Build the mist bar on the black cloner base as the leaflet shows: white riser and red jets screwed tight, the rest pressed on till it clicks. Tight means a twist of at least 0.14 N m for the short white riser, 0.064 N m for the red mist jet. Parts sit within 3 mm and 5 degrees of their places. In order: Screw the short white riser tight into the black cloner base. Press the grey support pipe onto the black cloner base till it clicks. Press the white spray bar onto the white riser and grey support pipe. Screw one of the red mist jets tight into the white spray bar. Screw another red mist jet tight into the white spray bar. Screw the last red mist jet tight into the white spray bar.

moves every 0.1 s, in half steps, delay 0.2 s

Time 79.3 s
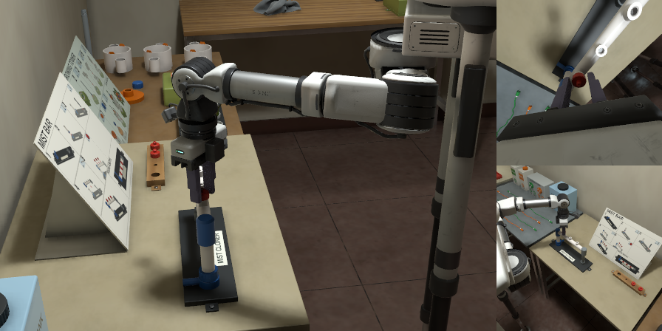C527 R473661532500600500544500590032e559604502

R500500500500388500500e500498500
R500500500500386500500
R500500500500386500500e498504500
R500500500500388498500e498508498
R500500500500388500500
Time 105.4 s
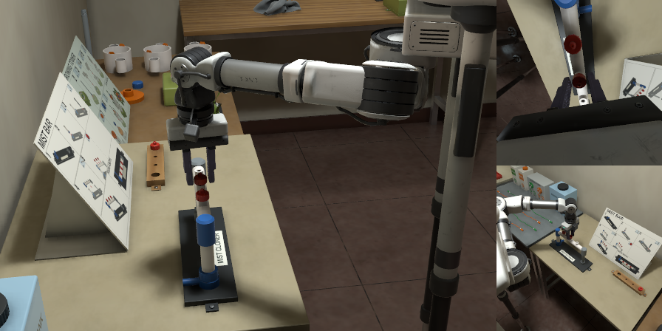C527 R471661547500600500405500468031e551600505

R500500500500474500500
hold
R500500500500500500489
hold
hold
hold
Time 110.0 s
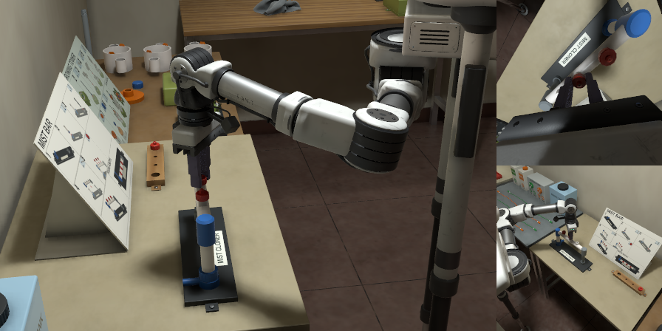C527 R471661546500600500460500408033e547620501

R500500500500454500500
R500500500500412500500
R500500500500392500500
R500500500500388500500
R500500500500386500500
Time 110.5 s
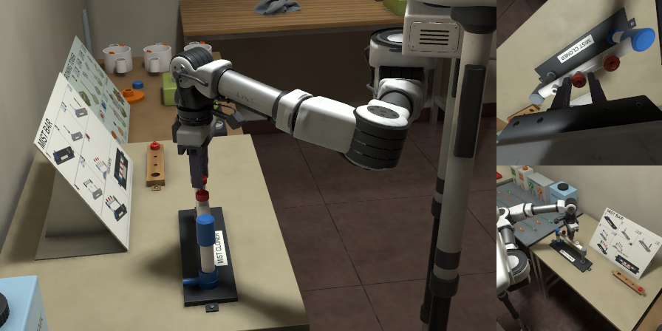C527 R471661546500600500492500400031e548618502

R500500500500386500500e506470504
R500500500502386500500
R500500500502388500500
R500500500500388498500
R500500500500386498500
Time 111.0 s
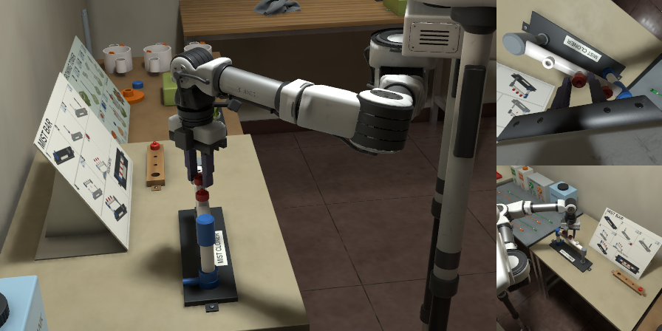C527 R471661546500600500582500443031e549611502

R500500500500386500500
R502500500500388500500
R500500498500388500500
R500500500500388500500
R500500500500386500500e502484504
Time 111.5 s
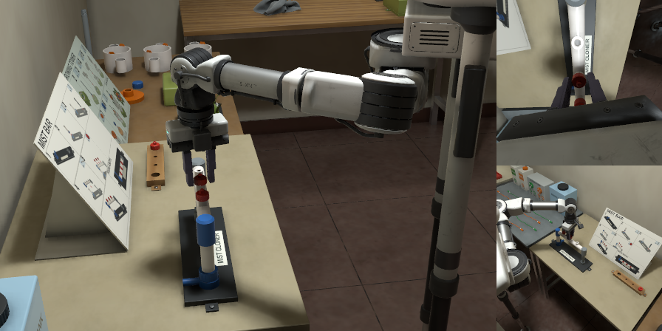C527 R471661546500600500591500542031e551604504

R500500500500386500500e500498500
R500500500500388500500
R500500500500388498500e498504500
R500498500500388498500e498506498
R500500500500386500500e500496502
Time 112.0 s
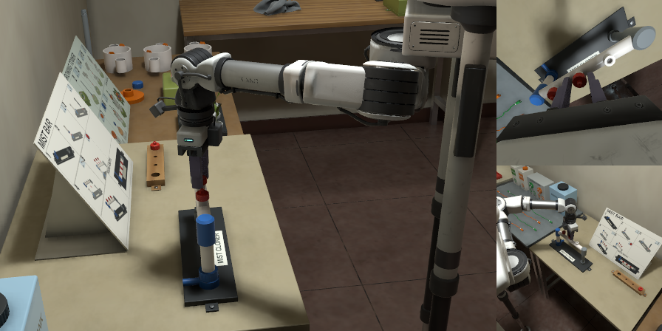C527 R471661546500600500509500600031e551599505

R500500500500386500500e500500500
R500500500500388500500
R500500500500388500500e498500500
R500500500500386498500e498506498
R500502500500386498500e498502500
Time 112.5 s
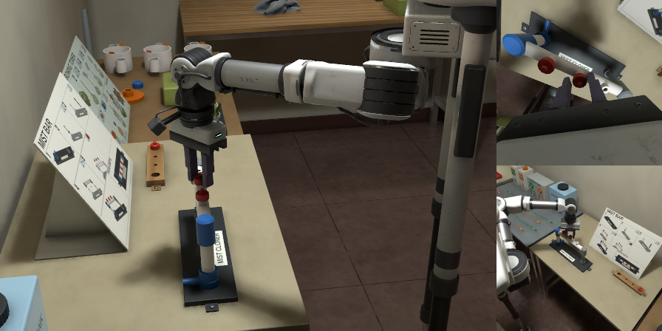C527 R471661546500600500413500550031e551599505

R500500500498388498500e498506498
R500500500498388500500
R500500500500394500500
R502500500500432500500e504484506
hold
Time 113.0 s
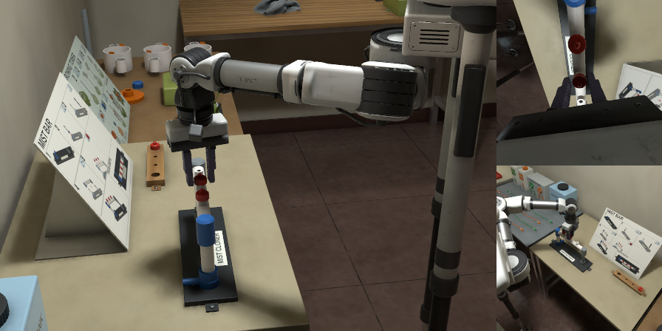C527 R471661546500600499409500460031e551599505

hold
R498498500500500500489
hold
R500500500
hold
